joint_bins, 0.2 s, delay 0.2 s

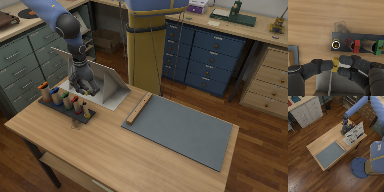R joints 97 77 -121 119 -68 -11 -97, 532 -523 152, 1 0 -100, -69 -72 0, 9, tips 0 -17 158, 15 15 160, -15 14 160. Torso joints 933. Base. Camera 1317 -474 853, -68 22 -70, 28 96 3

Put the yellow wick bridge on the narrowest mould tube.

126 131 130 119 138 134 112 0 128 128 128 128 128 128 128 128 128 128 128 128 128
